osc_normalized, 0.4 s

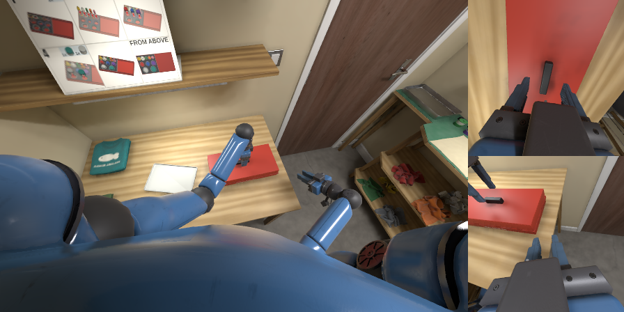R 454 -287 128, 63 52 -58, 64 -77 0, 24. L 514 21 118, 1 0 -100, -93 -36 -1, 65. Base. Camera 97 9 851, 50 7 -86, 14 -99 0

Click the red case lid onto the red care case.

[0.003, -0.002, 0.000, 0.000, 0.000, 0.000, -0.31, -0.166, 0.289, 0.161, 0.037, -0.113, -0.059, -0.69, 0.000, 0.000, 0.000]
